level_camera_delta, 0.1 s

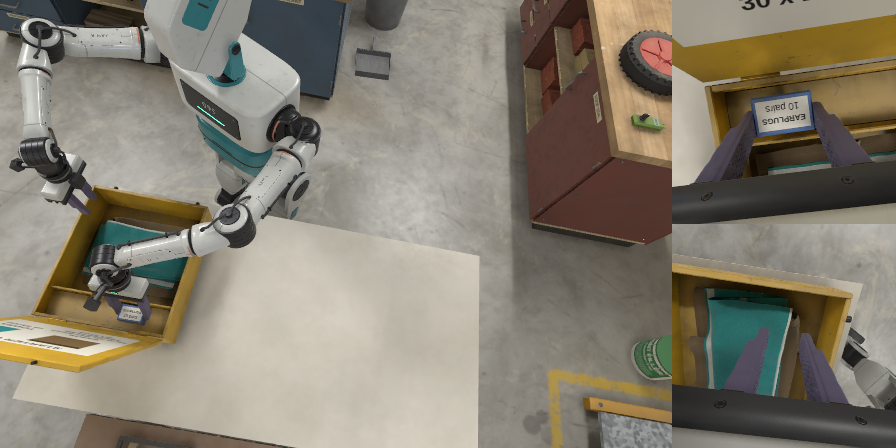R -601 1127 547, 0 100 0, 16 0 99, 38. L -436 1188 248, -4 97 -24, -99 0 15, 68. Base. Camera 1330, 10 90 41, 99 -11 0

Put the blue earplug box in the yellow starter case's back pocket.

R500500500 L500504499500500500490 B500500500
